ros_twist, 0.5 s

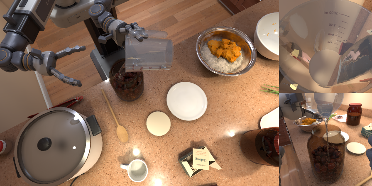R 542 -249 258, 47 86 -18, 88 -48 1, 126, tips 0 -75 146, 12 74 147, -12 74 147. L 639 -41 320, 97 21 12, 16 -17 -97, 114, tips 0 77 144, 12 -56 150, -12 -53 147. Camera 907 -176 749, -30 13 -94, 49 87 -3

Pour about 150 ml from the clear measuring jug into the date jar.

right_twist: {linear: {x: 0.000, y: 0.000, z: 0.000}, angular: {x: 0.00, y: 0.00, z: 0.00}}
right_gripper: {position: 0.126}
right_thumb: {thumb_x: 0.000, thumb_y: 0.000, thumb_z: 0.000}
right_index: {index_x: 0.000, index_y: 0.000, index_z: 0.000}
right_middle: {middle_x: 0.000, middle_y: 0.000, middle_z: 0.000}
left_twist: {linear: {x: -0.010, y: -0.018, z: 0.005}, angular: {x: 0.19, y: -0.11, z: 0.00}}
left_gripper: {position: 0.099}
left_thumb: {thumb_x: 0.000, thumb_y: 0.000, thumb_z: 0.000}
left_index: {index_x: 0.000, index_y: 0.000, index_z: 0.000}
left_middle: {middle_x: 0.000, middle_y: 0.000, middle_z: 0.000}
